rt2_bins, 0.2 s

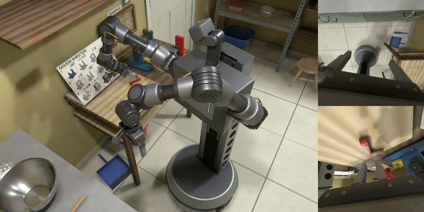R 106 -629 90, -66 13 -74, -20 -98 1, 24. L 528 7 328, 0 0 -100, 0 -100 0, 110. Base. Camera 810 558 1213, -42 -54 -73, -75 65 -5

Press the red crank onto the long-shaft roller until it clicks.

0 128 128 128 128 128 128 198 128 128 128 128 128 128 0 128 128 128
